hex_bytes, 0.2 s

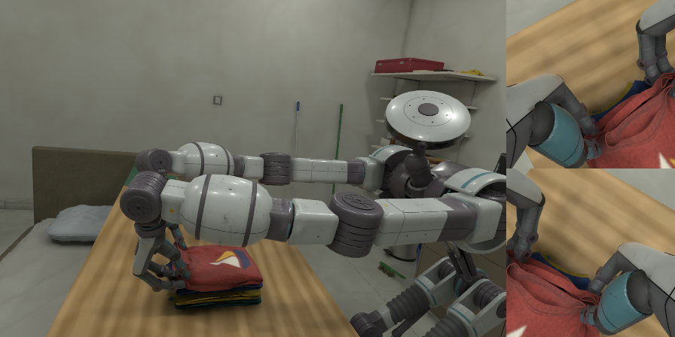R -161 463 912, 74 67 2, -64 71 -29, 0, tips 23 49 153, 30 71 154, 5 61 154. L -126 465 762, 69 67 29, 70 -72 0, 0, tips 22 -45 154, 31 -65 156, 6 -61 153. Base. Camera 551, 3 22 97, 99 -11 0

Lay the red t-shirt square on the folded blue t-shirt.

7FB83180C80B8077FBFFF8008008008008008008008008007F77E3813800800800FFF800800800800800800800800800800800800
